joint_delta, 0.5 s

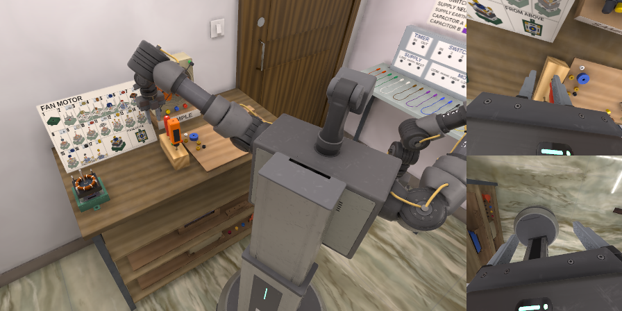R joints 127 15 -134 144 -43 -1 -156, 342 -180 914, 0 0 -100, 0 -100 0, 110. L joints 31 130 -72 93 -55 32 -40, 91 765 987, 0 0 -100, 95 -32 -1, 33. Torso joints 678. Base. Camera -587 -133 1762, 61 42 -67, 58 -81 2

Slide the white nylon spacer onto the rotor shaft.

R502501501500500503500500 L434394660523455425637500 T499 B500500500
